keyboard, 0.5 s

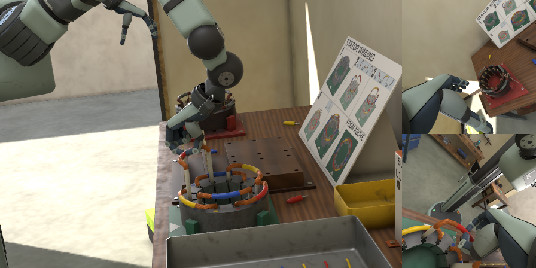R -77 430 1188, -2 100 -3, -90 -1 44, 0, tips 15 29 90, 16 45 91, 5 37 53, -8 35 47. L -208 276 1791, 1 100 0, -93 1 -37, 81, tips 13 10 103, 18 -89 104, 3 -89 105, -11 -90 102. Base. Camera 574, -3 31 95, 99 10 0

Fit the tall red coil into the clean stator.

R> d1 f46 s1
